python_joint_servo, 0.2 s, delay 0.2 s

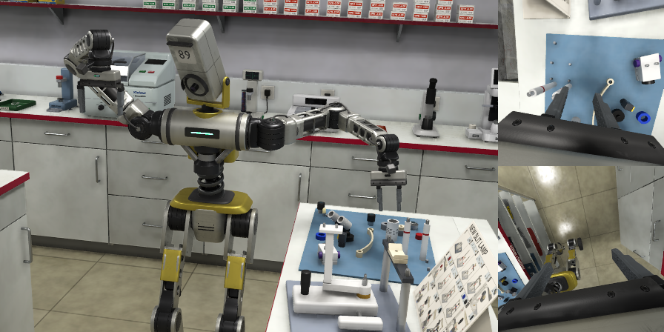R joints -5 132 43 103 -39 106 -140, 301 -269 482, 0 0 -100, 0 -100 0, 110. L joints 81 141 -90 107 -84 69 -45, 98 630 187, 20 13 -97, -16 -97 -16, 47. Torso joints 416. Base. Camera 2003 468 846, -95 -15 -28, -17 98 4
right.servo_j([-0.091, 2.302, 0.753, 1.804, -0.676, 1.848, -2.444])
right.gripper.move(0.110)
left.servo_j([1.410, 2.468, -1.568, 1.864, -1.467, 1.200, -0.789])
left.gripper.move(0.047)
torso.move(0.416)
base.move(0.000, 0.000, 0.000)

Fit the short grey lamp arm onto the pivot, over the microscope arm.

right.servo_j([-0.090, 2.302, 0.753, 1.806, -0.677, 1.847, -2.444])
left.servo_j([1.407, 2.494, -1.661, 1.630, -1.458, 1.270, -1.144])
torso.move(0.417)
